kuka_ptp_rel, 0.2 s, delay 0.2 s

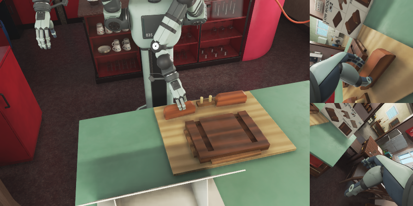R joints 158 -3 -83 105 -76 -28 -13, 370 -443 357, 0 0 -100, 100 0 0, 81, tips 13 -10 103, 18 89 104, 3 90 105, -11 90 102. L joints 130 -14 36 105 54 -1 27, 499 85 80, -6 25 -97, -97 -26 0, 42, tips 13 -13 105, 20 -67 105, 5 -67 105, -8 -34 55. Torso joints 668. Base. Camera 1311 -8 798, -76 -2 -65, 2 100 -5

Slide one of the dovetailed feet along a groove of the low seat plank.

R: PTP_REL {A1 0.01, A2 0.06, A3 -0.07, A4 0.09, A5 0.00, A6 0.02, A7 -0.15}
L: PTP_REL {A1 -1.36, A2 0.25, A3 0.43, A4 -0.36, A5 0.97, A6 0.99, A7 0.02}
L: GRIP(40.9)
